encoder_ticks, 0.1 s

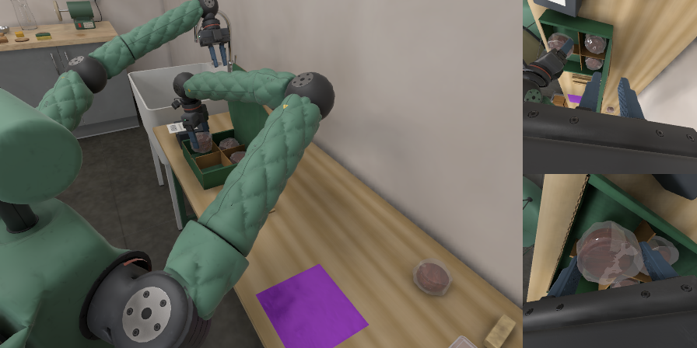R joints 115 11 -108 95 -70 85 -19, 722 124 99, 2 -18 -98, 99 11 0, 82. L joints 106 25 -83 53 122 -109 -88, 946 162 316, -25 -38 -89, 80 -60 3, 26. Torso joints 450. Base. Camera -87 -479 702, 73 31 -61, 42 -91 3
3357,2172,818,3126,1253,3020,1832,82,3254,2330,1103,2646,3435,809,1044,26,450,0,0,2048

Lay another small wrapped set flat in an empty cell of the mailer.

3338,2169,803,3133,1234,3000,1842,75,3253,2331,1103,2648,3435,810,1044,26,451,0,0,2048
